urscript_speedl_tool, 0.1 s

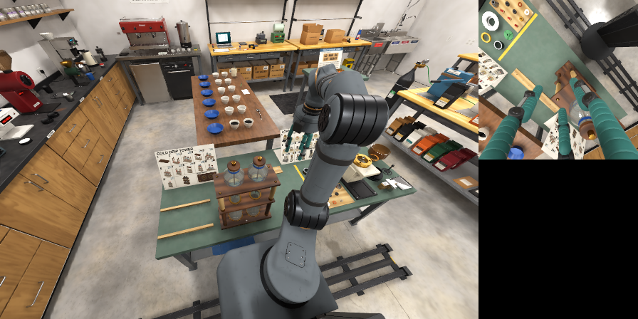R 248 482 500, 0 100 3, 22 3 -98, 60. Base. Camera 1054, 0 73 68, 100 0 0

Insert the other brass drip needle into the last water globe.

halt
